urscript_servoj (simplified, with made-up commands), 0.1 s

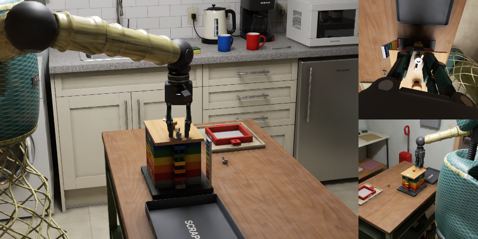R joints 116 45 58 108 104 73 -41, 716 -209 217, -1 0 -100, -99 -10 1, 34. Torso joints 681. Base. Camera 900 -1758 771, -11 94 -32, 99 11 -2
servoj([2.0234, 0.7882, 1.0166, 1.8840, 1.8200, 1.2786, -0.7071])
rq_move(178)
set_torso([0.681])
set_base([0.000, 0.000, 0.0000])

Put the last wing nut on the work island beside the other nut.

servoj([2.0218, 0.7886, 1.0154, 1.8854, 1.8181, 1.2764, -0.7082])
rq_move(252)
